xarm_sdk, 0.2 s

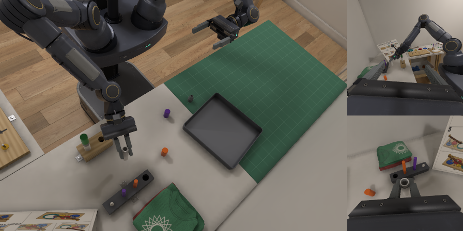R 592 -382 905, 75 -23 -61, -30 -95 -1, 22. L 457 78 1099, -10 -99 -11, -97 13 -22, 110. Base. Camera 816 -561 1726, -25 44 -86, 65 73 18
right.set_servo_cartesian([591.7, -382.1, 904.9, -179.5, -52.1, -17.8])
right.set_gripper_position(167)
left.set_servo_cartesian([457.2, 77.8, 1098.9, -116.3, -75.6, -160.3])
left.set_gripper_position(850)
base.move(0.0, 0.0, 0.0)

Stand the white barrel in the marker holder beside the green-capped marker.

right.set_servo_cartesian([538.7, -392.8, 910.1, -179.6, -52.0, -18.9])
right.set_gripper_position(1)
left.set_servo_cartesian([457.4, 77.9, 1098.8, -116.3, -75.6, -160.4])
